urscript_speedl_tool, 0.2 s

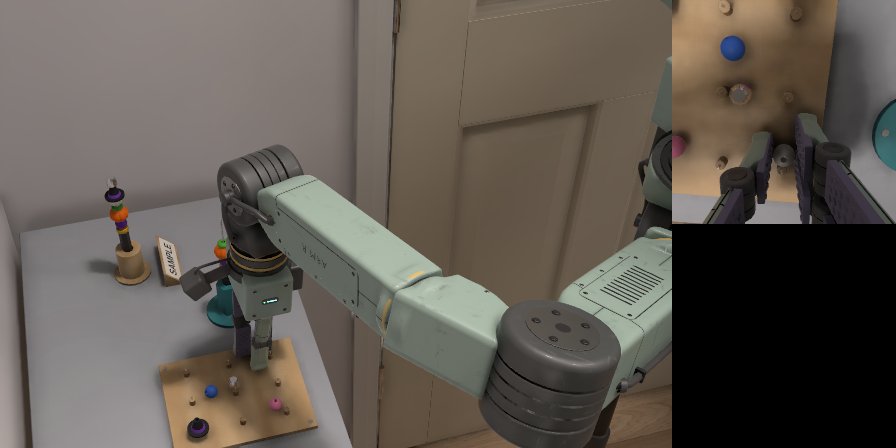R -96 887 753, -8 100 -3, -35 0 94, 14. Base. Camera 914, 0 68 74, 100 0 0

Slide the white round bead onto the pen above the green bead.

speedl(in_tool([0.005, 0.000, -0.054, 0.00, 0.00, 0.00]), a=5)
rq_move(235)
set_base([0.000, 0.000, 0.00])
